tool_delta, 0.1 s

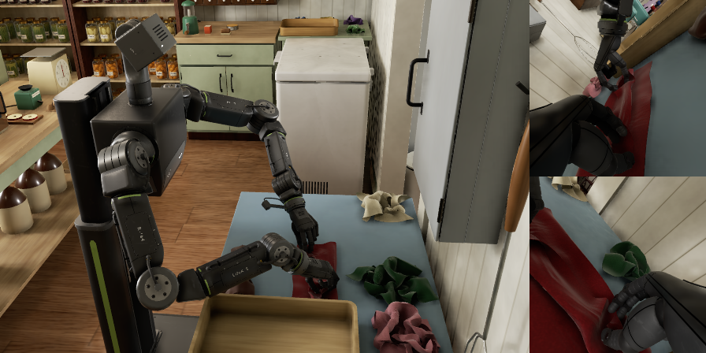R 126 899 1053, 17 98 3, 96 -17 21, 19, tips 13 24 104, 20 55 105, 6 56 105, -8 33 55, -18 33 50. L 89 898 1228, 11 96 -25, -39 28 88, 19, tips 13 -24 104, 20 -56 105, 5 -56 105, -8 -34 56, -18 -33 50. Base. Camera 1675, -1 47 88, 100 3 0

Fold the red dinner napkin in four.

R504488499515500502502t499497500i500501500m500500500r500500500l501500500 L498505499500500500501t500501500i500500500m500501500r500500500l500500500
